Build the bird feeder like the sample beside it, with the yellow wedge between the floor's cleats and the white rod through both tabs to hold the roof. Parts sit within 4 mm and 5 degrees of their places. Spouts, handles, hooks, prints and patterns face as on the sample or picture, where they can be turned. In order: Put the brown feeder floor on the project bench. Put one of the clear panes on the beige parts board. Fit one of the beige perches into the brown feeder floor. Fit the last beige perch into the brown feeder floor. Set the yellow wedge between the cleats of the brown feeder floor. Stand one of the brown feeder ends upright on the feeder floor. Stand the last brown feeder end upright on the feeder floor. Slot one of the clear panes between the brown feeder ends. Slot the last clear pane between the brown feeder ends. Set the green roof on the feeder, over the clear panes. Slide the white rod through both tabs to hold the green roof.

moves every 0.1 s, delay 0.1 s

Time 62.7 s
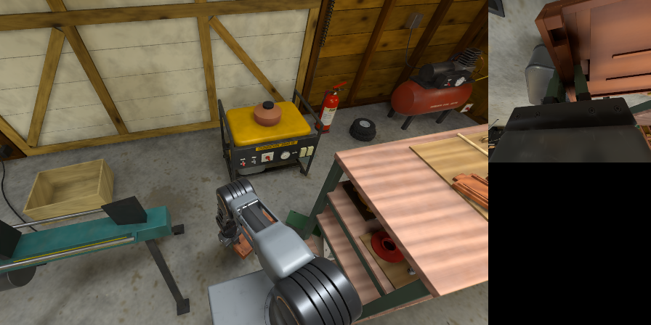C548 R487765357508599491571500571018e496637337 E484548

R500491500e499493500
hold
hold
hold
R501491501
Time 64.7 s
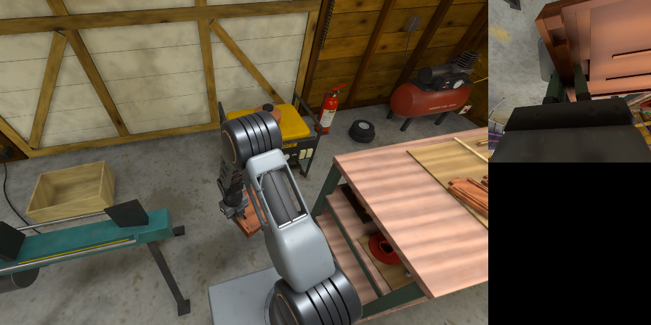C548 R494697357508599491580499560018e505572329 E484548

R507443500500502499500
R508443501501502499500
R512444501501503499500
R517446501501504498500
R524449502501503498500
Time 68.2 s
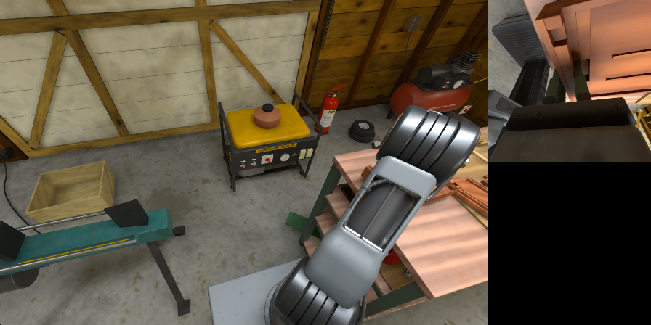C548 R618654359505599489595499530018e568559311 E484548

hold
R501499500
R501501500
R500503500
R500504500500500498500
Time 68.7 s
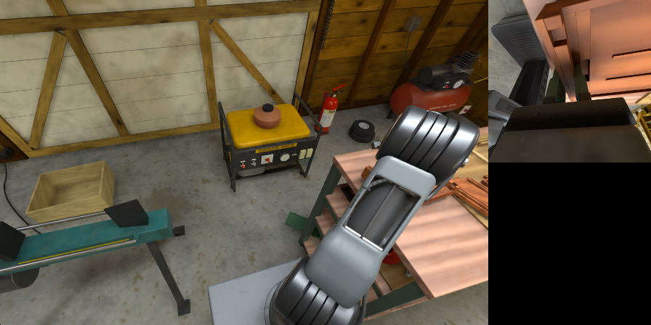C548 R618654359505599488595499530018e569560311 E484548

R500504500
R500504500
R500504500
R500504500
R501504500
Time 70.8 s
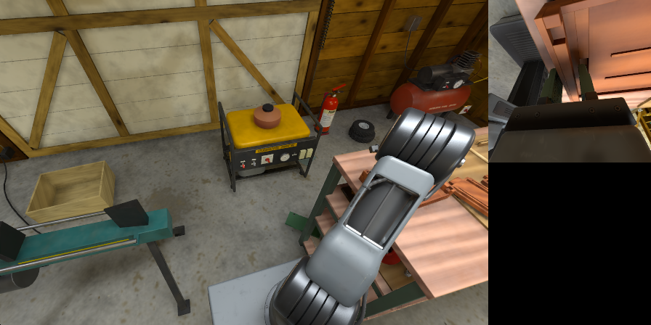C548 R618658359505599488595499530030e570562313 E484548

R499471501500501500500
R495469505500504500500
R488473510501507499500
R479484517502511499500
R472492522503515499500
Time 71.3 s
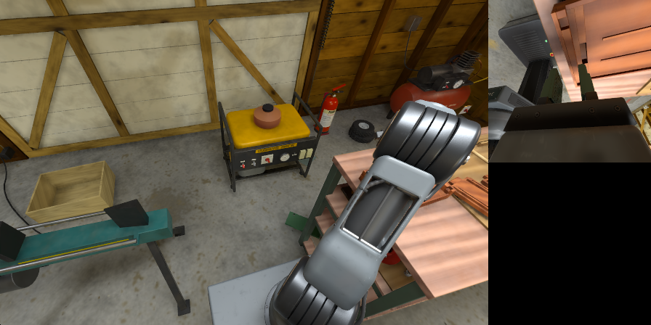C548 R615644362505599488597498523030e565557310 E484548

R469498525503518499500
R467499526503519499500
R466500527504519499500
R466500528504519499500
R467499527504519498500
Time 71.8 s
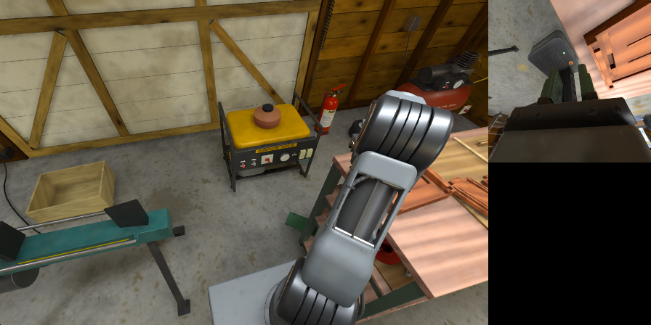C548 R598643375504600493599495490030e559556313 E484548

R467499527503520498500
R466499527503520499500
R466500527504519499500
R467499527504519499500
R467499527504519499500
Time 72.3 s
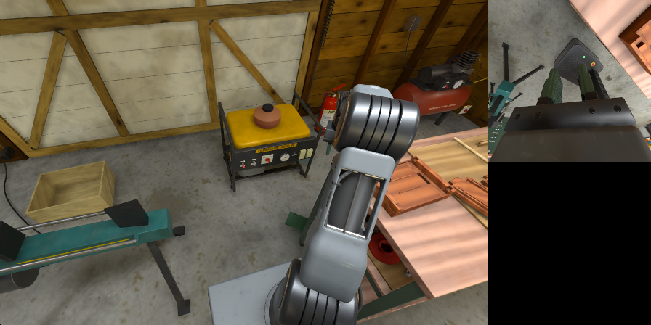C548 R580642390506600498590494456030e552557319 E484548

R467499527504519499500
R467499527504519498500
R467499527504520498500
R467500527504520499500
R467499527504519499500
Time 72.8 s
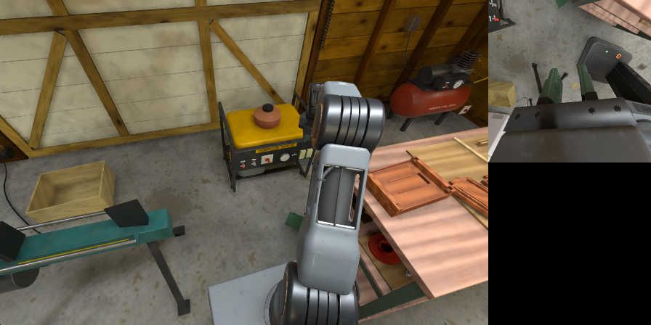C548 R563642404509600502568495427030e544561325 E484548

R467499527504519499500
R470500524503517499500
R474500521503515499500
R482499515502511499500
R488499509502507500500
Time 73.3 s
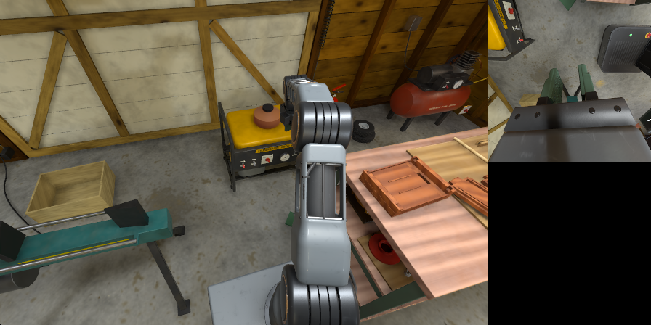C548 R547641417512599505543499410030e537569333 E484548

R495500504501503500500
hold
hold
hold
hold
B506500499
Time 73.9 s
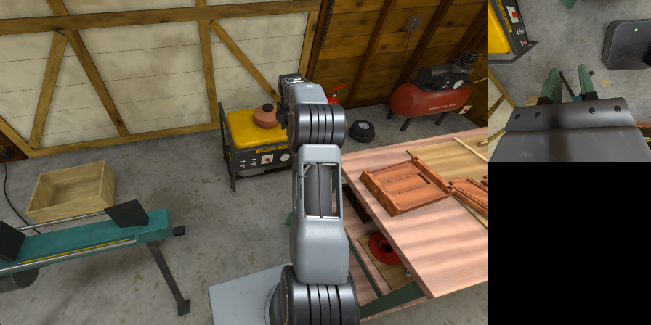C548 R545641419513599505539500408030e536571334 E484548

B515500498
B527500495
B537500493
R500500501 B546500491
B554499490
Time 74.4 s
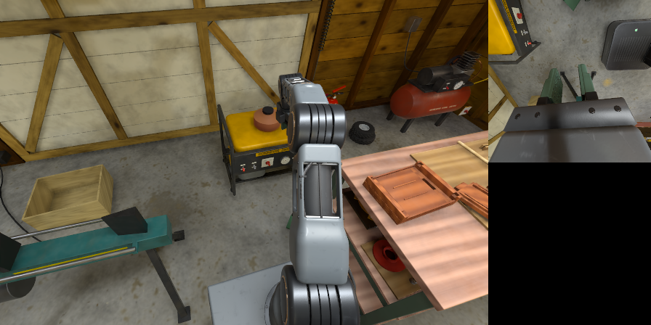C548 R545641419513599505539500408030e536571335 E484548

B561499489
B565499489
B568499490
B568499489
B568499489
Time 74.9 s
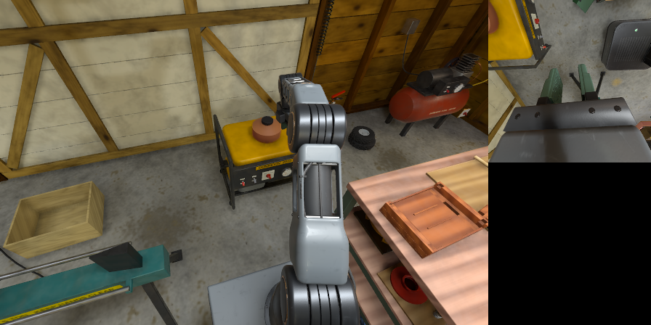C548 R545641419513599505539500408030e536571335 E484548

B566499490
B560499490
B554500492
B546500493
B537500494
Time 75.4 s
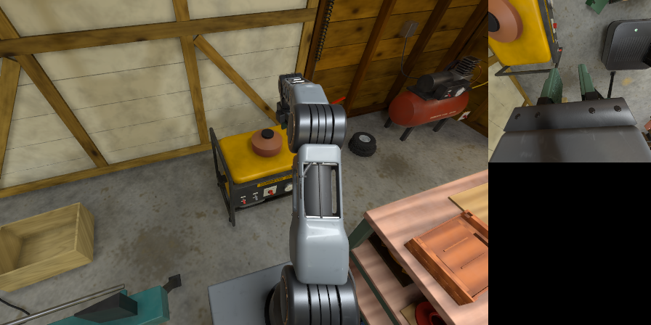C548 R545641418513599505539500408030e536571334 E484548

B526500494
B515500497
hold
hold
hold
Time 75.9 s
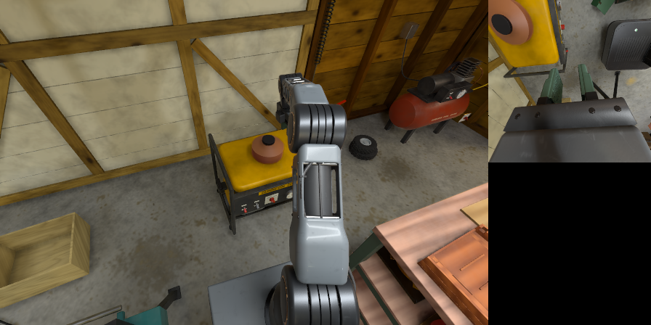C548 R545641418513599505539499408030e536571334 E484548

hold
R503505501500499500503
R507512501499497500500
R514524501499495501500
R520533501498493501500
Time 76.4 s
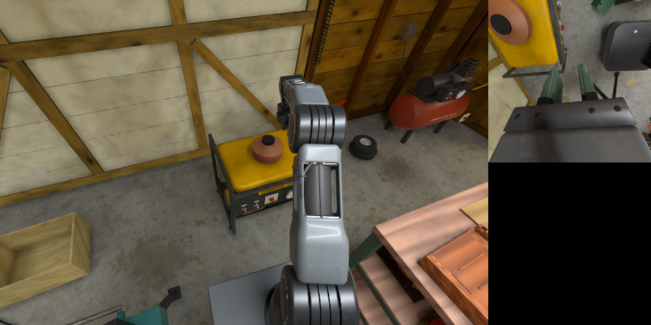C548 R547643419513599505541499409030e536572335 E484548

R525542499498491501500
R527546498498490501500
R529549496498490501500
R529549494498490501500
R527548491498490502500
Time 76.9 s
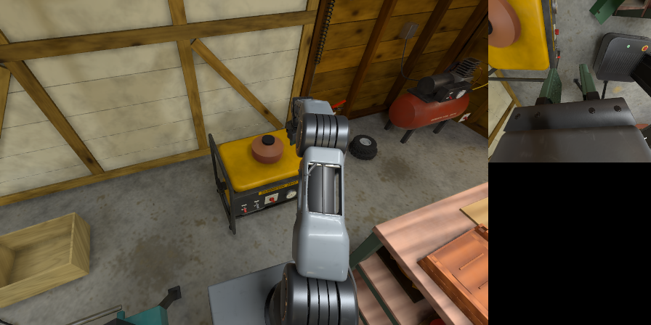C548 R559665418510599503555497416033e543582340 E484548

R526547489499490502500
R526548487499490501500
R526547485499490501500
R525547483499490501500
R524547481499491502500
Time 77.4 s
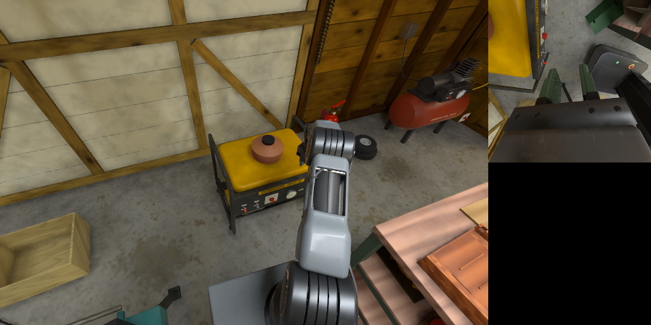C548 R573691412507600501569496428033e552595343 E484548

R522547479499491502500
R521546478499491501500
R521546475499491501500
R520546473500491501500
R518545471500491501500
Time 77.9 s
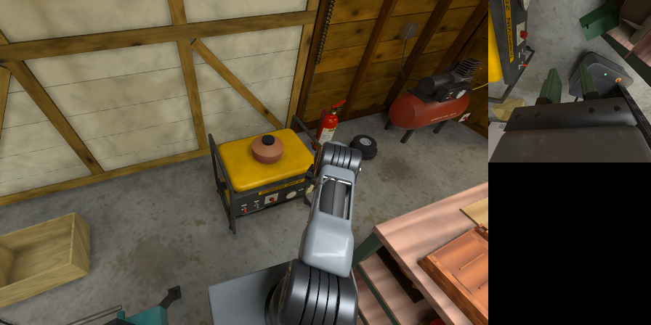C548 R585715401504600500581497441033e561608343 E484548

R515543470500491501500
R514543468499491501500
R513543467499491501500
R510539469500491501500
R508533472500493501500
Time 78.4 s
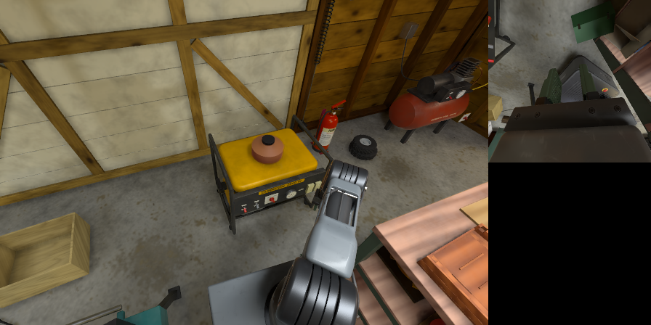C548 R593739385501600499590499455033e569622340 E484548

R505524478500495501500
R503514487500497500500
R501506494
hold
R500500500500500500500
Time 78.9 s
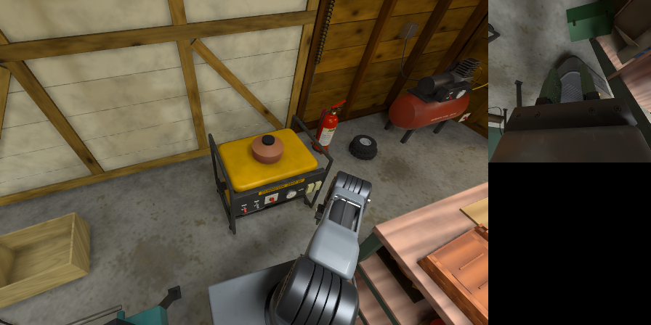C548 R596750375500600499593500463033e573629337 E484548

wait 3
R500502500
R500505500e500505500
R500508500e500508500
R500511500e500510500
R500514500e500514500
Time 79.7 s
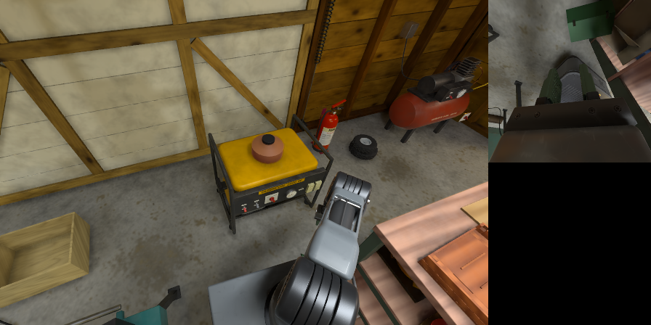C548 R596750375500600499593500463033e573629337 E484548

R499518500e500517500
R500520500e500520500
R500523500e500523500
R500526500e500527499
R500525500e500525499
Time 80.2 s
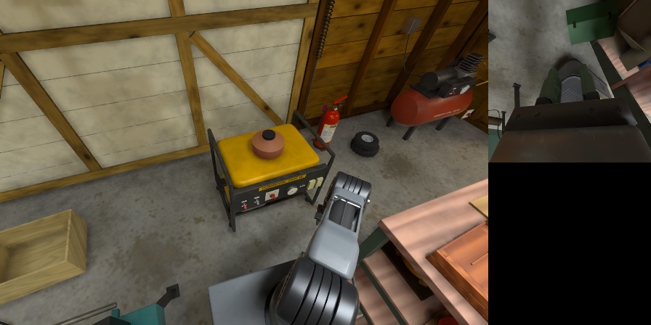C548 R596751375500600499593500463033e573630337 E484548

R500524500e500524500
R500523500e500524500
R500521500e500521500
R500519501e500520500
R500518500e500518500
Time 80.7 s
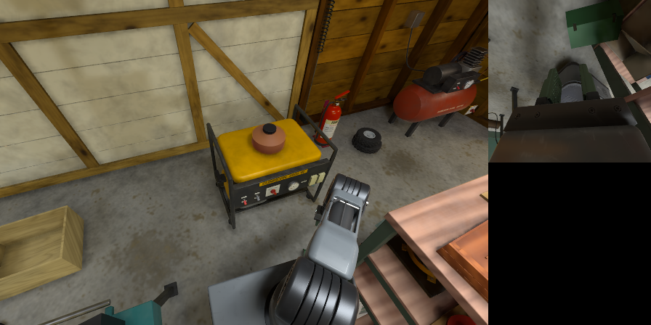C548 R596752375500600499593500463033e573631337 E484548

R500517500e500517500
R500518499e500518500
R500518500e500517500
R500520500e500520500
R500520500e500520500
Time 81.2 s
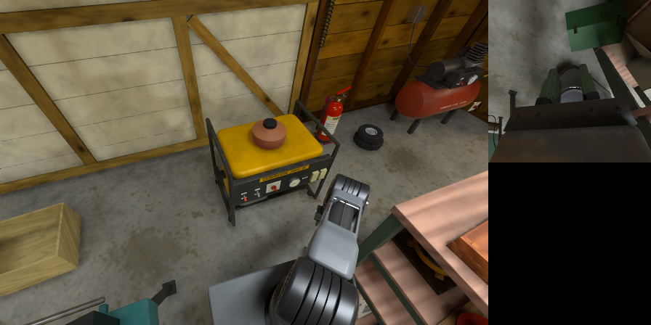C548 R596752375500600499593500463033e573631337 E484548

R500520500e500520500
R500520500e500520500
R500520500e500520500
R500520500e500520500
R500520500e500520500
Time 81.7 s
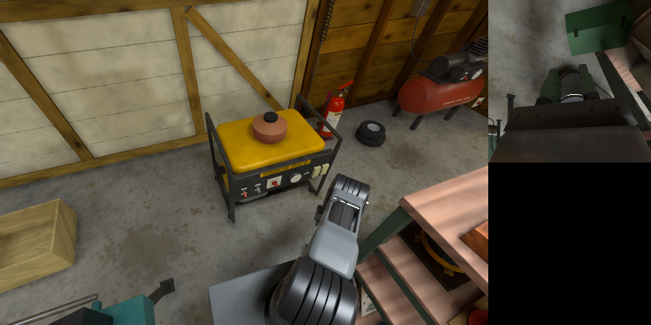C548 R596752375500600499593500463033e573631337 E484548

R500520500e500520500
R500520500e500520500
R500518500e500518500
R500517500e500516500
R500519500e500519500
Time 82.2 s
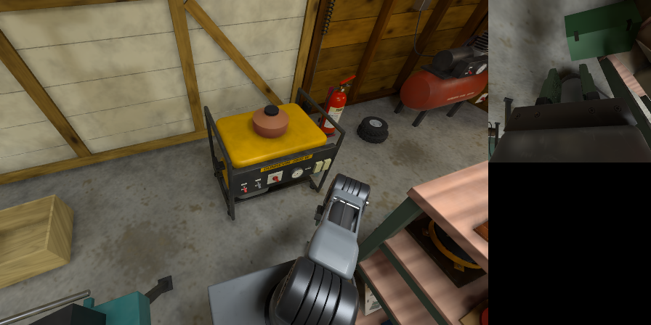C548 R596752375500600499593500463033e573631337 E484548

R500521500e500521500
R500520500e500520500
R500519500e500519500
R500519500e500519500
R500519500e500519500
